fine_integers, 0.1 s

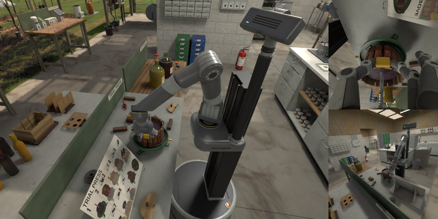R 456 51 953, -6 -33 -94, 98 -18 0, 36, tips 0 -31 175, 30 94 176, 0 28 178, -30 95 176. Base. Camera 370 878 1790, -2 -79 -61, -100 2 1
45605,5125,95286,22186,18578,-3848,3571,0,-3095,17533,3034,9429,17629,0,2806,17791,-3034,9494,17609,0,0,0

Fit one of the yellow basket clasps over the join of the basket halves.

45616,5143,95480,22186,18577,-3846,3970,0,-3454,17534,3034,9487,17644,0,2955,17684,-3034,9459,17624,0,0,0
